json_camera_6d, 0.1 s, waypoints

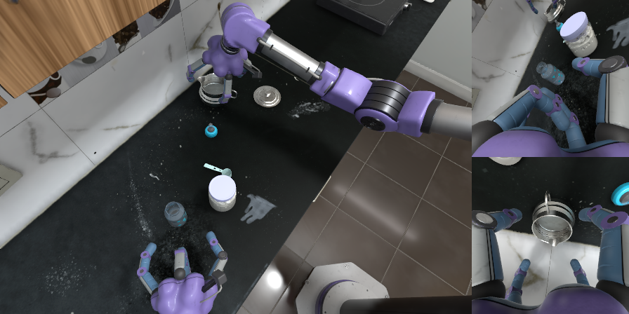R -65 -275 938, -28 19 94, -93 17 -31, 150, tips 0 -85 178, 85 0 179, 0 85 179, -85 0 179. L -132 212 676, -20 -61 76, 98 -16 13, 120, tips 0 70 179, -27 0 110, 0 -70 179, 15 0 140. Camera 1671, 4 -47 -88
{"right": {"position": [-0.065, -0.275, 0.938], "rotation": [0.223, 0.966, -0.128, -0.935, 0.174, -0.310], "gripper": 0.150, "thumb": [0.000, -0.085, 0.178], "index": [0.085, 0.000, 0.179], "middle": [0.000, 0.085, 0.179], "ring": [-0.085, 0.000, 0.179]}, "left": {"position": [-0.132, 0.212, 0.676], "rotation": [-0.043, -0.772, -0.634, 0.978, -0.161, 0.130], "gripper": 0.120, "thumb": [0.000, 0.070, 0.179], "index": [-0.027, 0.000, 0.110], "middle": [0.000, -0.070, 0.179], "ring": [0.015, 0.000, 0.140]}}

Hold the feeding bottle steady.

{"right": {"position": [-0.061, -0.287, 0.910], "rotation": [0.211, 0.972, -0.100, -0.928, 0.167, -0.332], "gripper": 0.150, "thumb": [0.000, -0.085, 0.178], "index": [0.085, 0.000, 0.178], "middle": [0.000, 0.085, 0.179], "ring": [-0.086, 0.000, 0.178]}, "left": {"position": [-0.132, 0.212, 0.676], "rotation": [-0.046, -0.771, -0.635, 0.980, -0.158, 0.122], "gripper": 0.120, "thumb": [0.000, 0.070, 0.178], "index": [-0.026, 0.000, 0.114], "middle": [0.000, -0.070, 0.179], "ring": [0.021, 0.000, 0.130]}}
